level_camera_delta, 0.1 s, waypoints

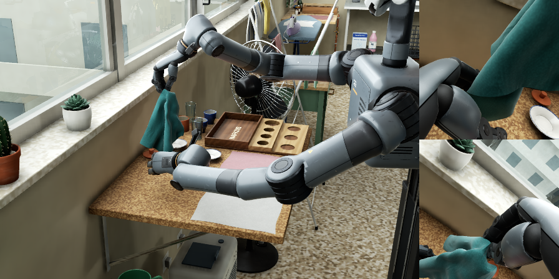R -131 472 1509, 0 100 -1, -96 0 27, 0, tips 12 53 120, 24 58 125, 6 63 123, -13 56 121. L -133 700 1469, 5 56 83, 100 1 -6, 43, tips 17 -16 124, 26 -76 125, 6 -75 125, -15 -76 121. Base. Camera 794, 0 39 92, 100 0 0

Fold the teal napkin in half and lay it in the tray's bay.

R500500499499500499500t509523487i498480491m500495498r500500500 L500500499499500500489t500495500i499508500m500506500r500506500
